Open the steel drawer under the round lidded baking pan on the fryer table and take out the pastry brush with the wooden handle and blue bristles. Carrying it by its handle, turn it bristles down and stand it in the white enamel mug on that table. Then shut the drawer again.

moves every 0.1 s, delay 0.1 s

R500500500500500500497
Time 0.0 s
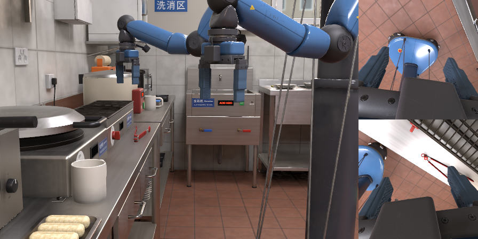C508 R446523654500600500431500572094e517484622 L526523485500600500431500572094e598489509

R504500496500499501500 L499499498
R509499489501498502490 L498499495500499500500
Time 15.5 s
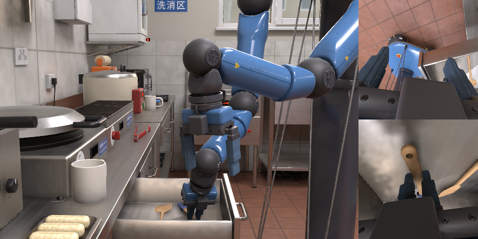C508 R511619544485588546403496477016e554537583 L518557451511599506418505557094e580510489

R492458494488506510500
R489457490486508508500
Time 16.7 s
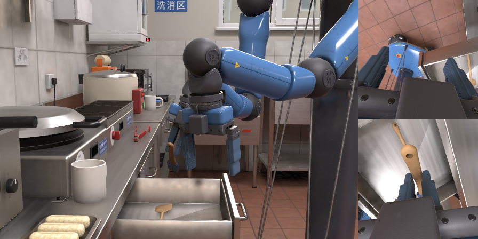C508 R493561528464593492410468531016e556539591 L519557451510599506418505557094e580510489

R483458486484509506500
R481459485484509506500
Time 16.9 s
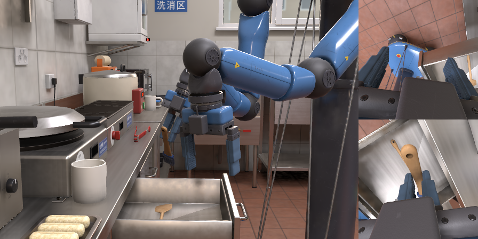C508 R491553525460591486413468538016e555539590 L518557451510599506418505557094e580510489

R479462485485509505500
R477464483485508505500
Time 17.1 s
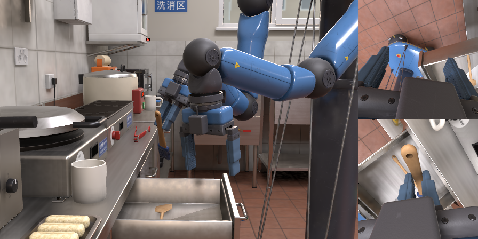C508 R486544522455587478418470548016e553538588 L519557451510599506418505557094e580510489

R475466481484508506500
R473470480484509506500
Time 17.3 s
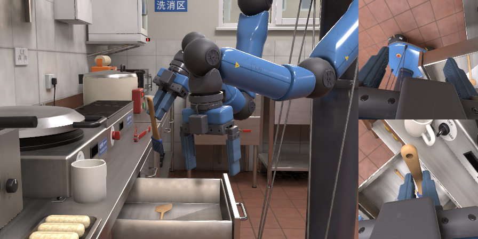C508 R481536518451582471422473556016e550537584 L519557451510599506418505557094e580510489

R470475479484509506500
R467479476484508506500
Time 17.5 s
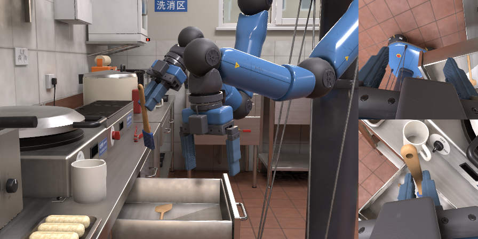C508 R476530514445576465427477565016e547536582 L518557451510599506418505557094e580510489

R462487473485508506500
R458494471485509505500
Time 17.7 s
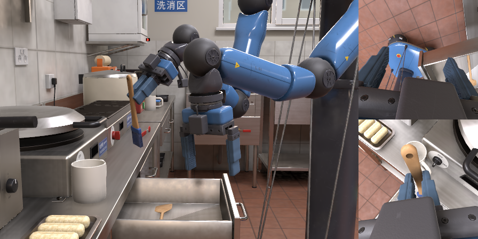C508 R468525508440569460432483572016e544535579 L519557451510599506418505557094e580510489

R458498470485508505500
R460499472486507505500
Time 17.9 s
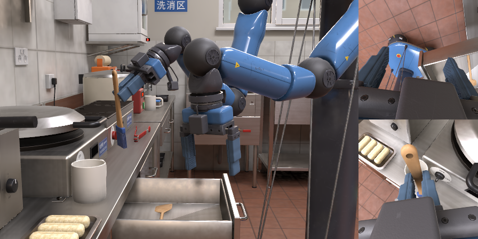C508 R459523502435562456438489578016e541533576 L519557451510599506418505557094e580510489

R469499479490506504500
R480500487493504503500
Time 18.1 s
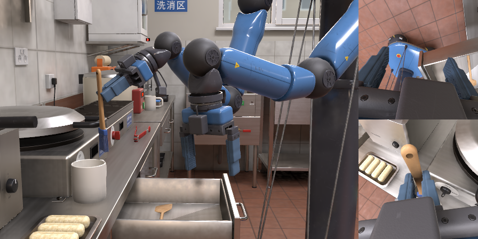C508 R450523495430555454443496582016e538531573 L518557451510599506418505557094e580510489

R491500494
hold
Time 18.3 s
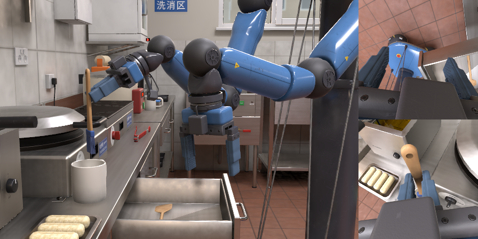C508 R445523492428551453446499584016e536530571 L518557451511599506418505557094e580510489

hold
hold
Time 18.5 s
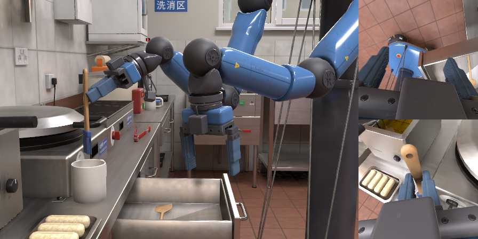C508 R444523491427550453446500584016e536530571 L518557451510599506418505557094e580510489

R501508500
R501517500
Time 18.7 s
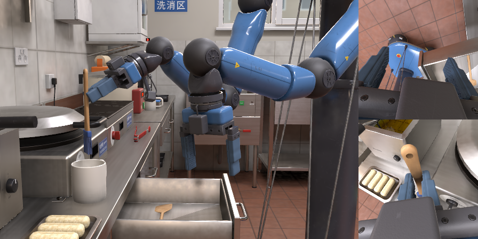C508 R445523491427550453446500584016e536530571 L519557451510599506418505557094e580510489

R501526500
R501532500
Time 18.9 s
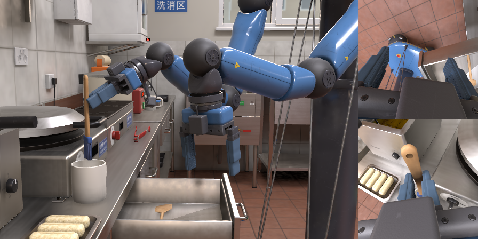C508 R445528491427550453446499584016e537531572 L518557451510599506418505557094e580510489

R501534500
R501533500
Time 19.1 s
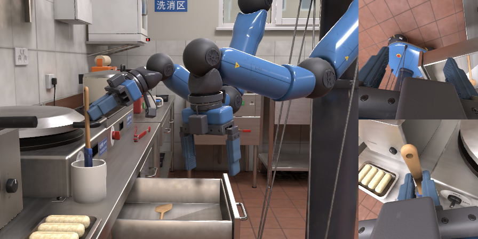C508 R445536491427550453446500584016e538532574 L518557451510599506418505557094e580510489

R501531500
R501526500
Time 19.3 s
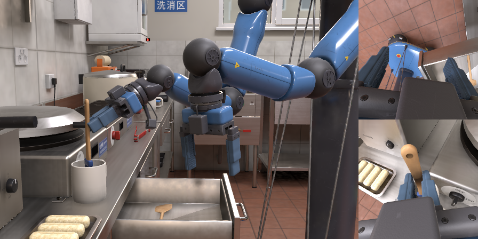C508 R445543491427550453446499584016e540533576 L518557451510599506418505557094e580510489

R501518501
R500511501
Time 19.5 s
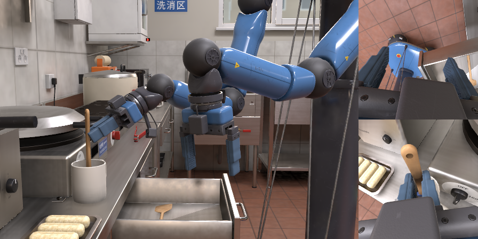C508 R445548491427550453446500584016e541533577 L518557451510599506418505557094e580510489

hold
hold
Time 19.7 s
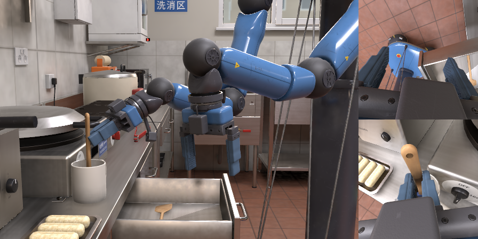C508 R445550491427550453446500584016e541533577 L519557451510599506418505557094e580510489

R500502500
hold
R500500500500500500500
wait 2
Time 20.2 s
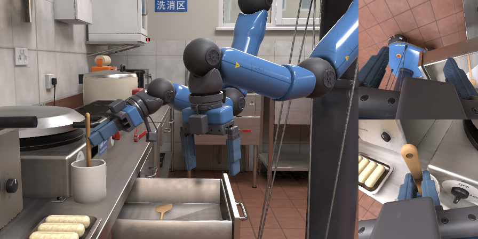C508 R445550491427549453446500584016e541534577 L519557451510599506418505557094e580510489

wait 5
R500500500500500500528
hold
hold
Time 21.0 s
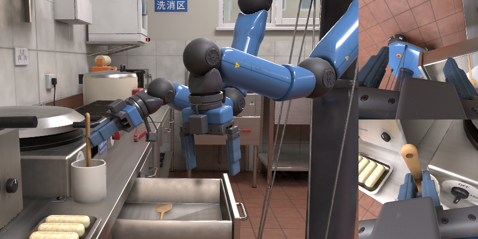C508 R445550491427549453446500584016e541534577 L519557451510599506418505557094e580510489

hold
hold
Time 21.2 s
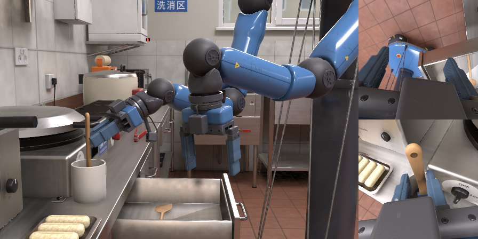C508 R445550491427550453446500584035e541534577 L518557451510599506418505557094e580510489

hold
hold
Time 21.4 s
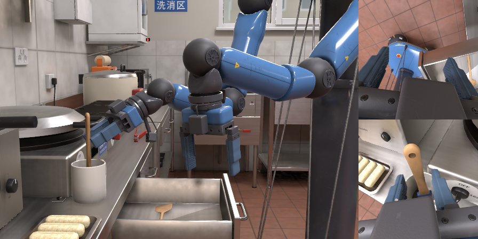C508 R445550491427550453446500584044e541534577 L518557451510599506418505557094e580510489

R505499503
R512500508
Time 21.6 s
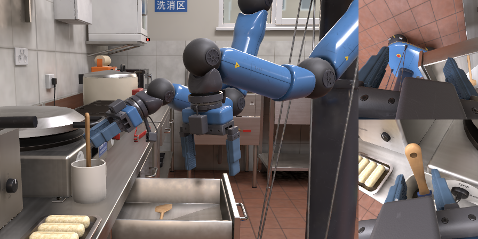C508 R445550491427550453446500584044e541534577 L518557451510599506418505557094e580510489

R524501514501500499500
R536501519501501498500
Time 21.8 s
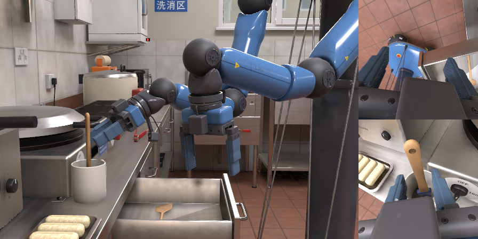C508 R447550493427550453446500584044e543535579 L518557451511599506418505557094e580510489

R544505520501503496500
R549512517502505492500
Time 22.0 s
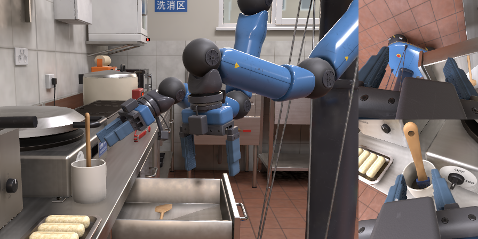C508 R455550497428551454446500584044e549537584 L518557451511599506418505557094e580510489

R551517514502507490500
R552519512503508489500
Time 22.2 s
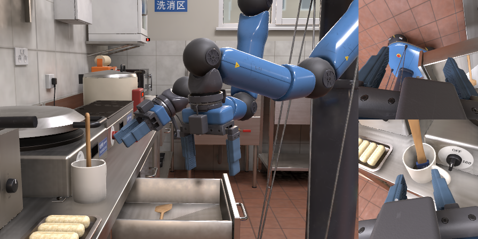C508 R466553501429556457449501586044e554538589 L519557451510599506418505557094e580510489

R552520511503508488500
R553520511503508487500
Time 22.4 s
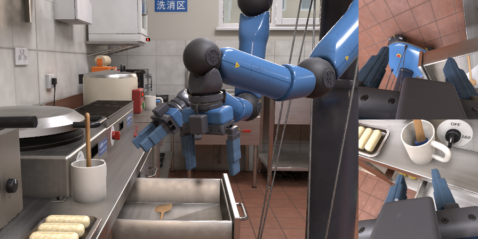C508 R477557504431562463455503589044e558539593 L519557451510599506418505557094e580510489

R553520512504508487500
R553520511503507488500
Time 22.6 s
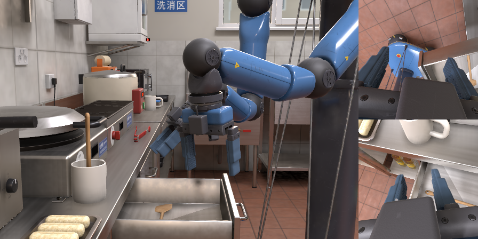C508 R489561507435569468461505592044e561540596 L518557451511599506418505557094e580510489

R553520511503507488500
R554520511503508487500
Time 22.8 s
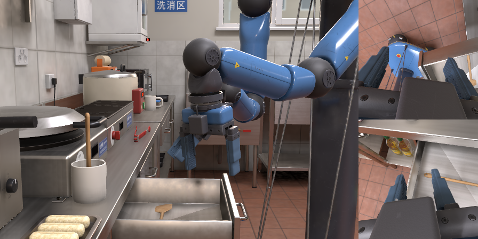C508 R500565510440575473466506594044e562540598 L518557451510599506418505557094e580510489

R554520511503508487500
R554520511504508488500
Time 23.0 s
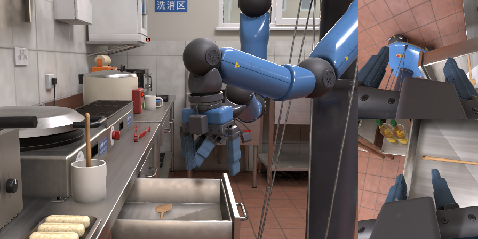C508 R512569512446581479473507596044e563540600 L518557451510599506418505557094e580510489

R554520511504508487500
R554521511503508487500
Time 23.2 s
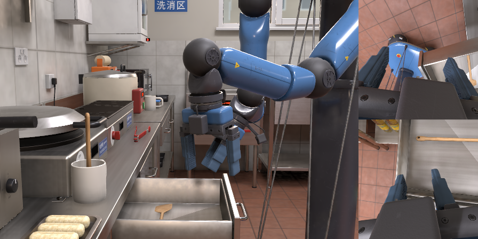C508 R523574515452586484479506598044e564540602 L518557451511599506418505557094e580510489

R550527512503508487500
R544534513504509486500
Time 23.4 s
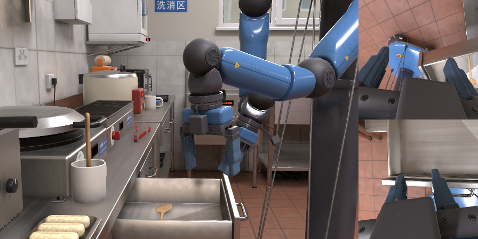C508 R535578518459591489485506599044e564540603 L519557451510599506418505557094e580510489

R530541512504508486500
R513546510503507488500
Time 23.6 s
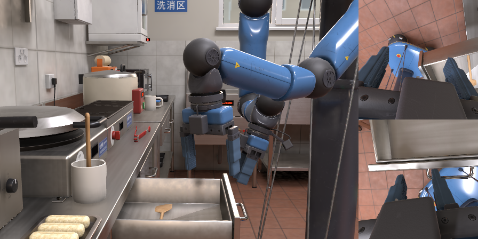C508 R545585521467594494493504600044e564540604 L519557451510599506418505557094e580510489

R502541508502505491500
R498530505501504494500
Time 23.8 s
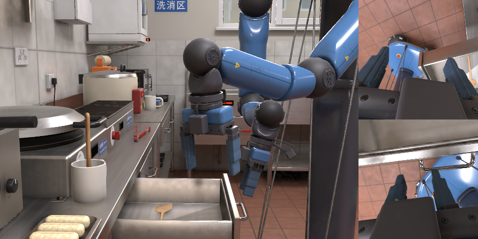C508 R548595523476597498498502600044e564540604 L519557451510599506418505557094e580510489

R499517503
R500506501500500499500
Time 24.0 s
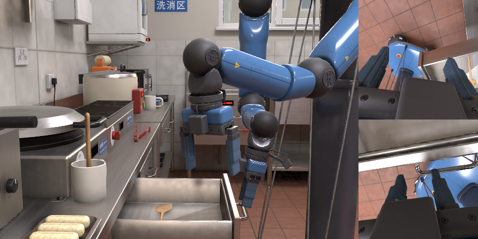C508 R547603525481598500502500600044e564540604 L518557451510599506418505557094e580510489

hold
R500499500
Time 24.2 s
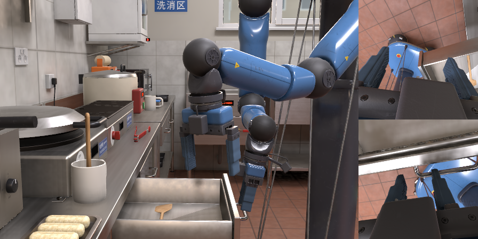C508 R547604525481598500502500600044e564540604 L518557451510599506418505557094e580510489

hold
hold
R494499500500501500500
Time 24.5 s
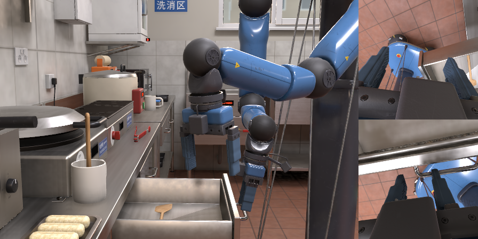C508 R547604525481598500501500600044e564540604 L519557451510599506418505557094e580510489

R487498501
R481498501501500502500
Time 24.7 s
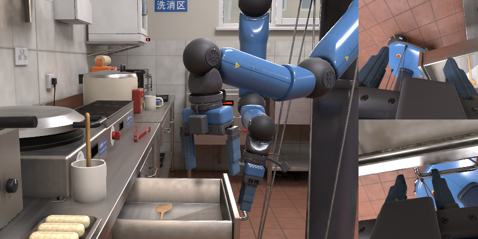C508 R546604525481598500502500600044e564540604 L519557451510599506418505557094e580510489

R476499501501500504500
R464500501500500508500
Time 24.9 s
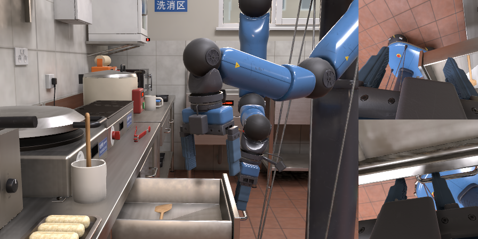C508 R543604525481598501502500600044e564540604 L519557451510599506418505557094e580510489

R452501501500500511500
R445501502500500513500
